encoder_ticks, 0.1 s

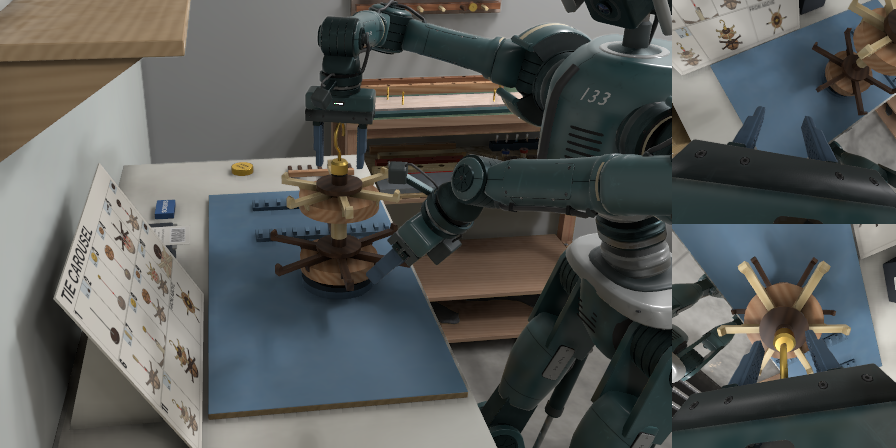R joints 101 41 -87 102 -79 99 -6, 447 -166 250, 0 0 -100, 93 -38 0, 58. L joints 120 53 -125 127 -103 36 33, 446 113 196, 43 -47 -78, -74 -67 -1, 52. Torso joints 444. Base. Camera 759 1068 756, -22 -87 -44, -97 24 1
3201,2516,1062,3213,1144,3173,1984,58,3411,2649,630,3494,876,2460,2421,52,444,0,0,2048

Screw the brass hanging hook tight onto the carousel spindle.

3201,2517,1063,3213,1144,3173,1984,18,3411,2649,630,3494,876,2460,2421,52,444,0,0,2048
